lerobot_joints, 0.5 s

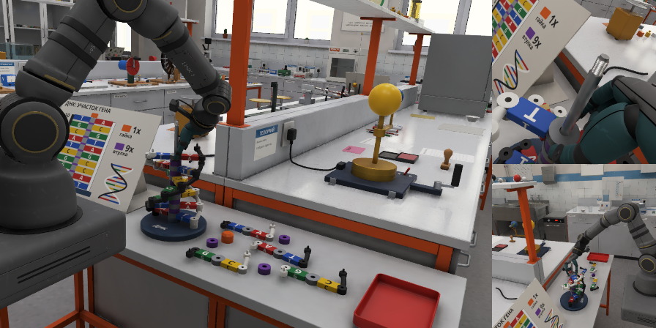R joints 24 26 11 107 51 52 -77, 471 34 205, -25 34 -91, 80 60 0, 17, tips 13 19 105, 13 60 105, 5 37 61. Torso joints 573. Base. Camera -341 -646 487, 83 49 -27, 52 -85 7
{"j1.pos": 24.3, "j2.pos": 25.7, "j3.pos": 10.8, "j4.pos": 107.4, "j5.pos": 51.2, "j6.pos": 52.4, "j7.pos": -77.5, "grip.pos": 21, "thumb_x.pos": 12.7, "thumb_y.pos": 19.0, "thumb_z.pos": 104.6, "index_x.pos": 13.1, "index_y.pos": 60.0, "index_z.pos": 105.1, "middle_x.pos": 5.2, "middle_y.pos": 36.6, "middle_z.pos": 61.5, "t1.pos": 573.2, "forward.pos": 0.0, "left.pos": 0.0, "turn_left.pos": 0.0}

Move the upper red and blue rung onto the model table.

{"j1.pos": 23.5, "j2.pos": 15.6, "j3.pos": 9.8, "j4.pos": 101.9, "j5.pos": 46.2, "j6.pos": 63.2, "j7.pos": -64.4, "grip.pos": 1, "thumb_x.pos": 13.2, "thumb_y.pos": 27.4, "thumb_z.pos": 103.2, "index_x.pos": 13.5, "index_y.pos": 51.8, "index_z.pos": 103.8, "middle_x.pos": 5.3, "middle_y.pos": 36.7, "middle_z.pos": 56.0, "t1.pos": 573.2, "forward.pos": 0.0, "left.pos": 0.0, "turn_left.pos": 0.0}
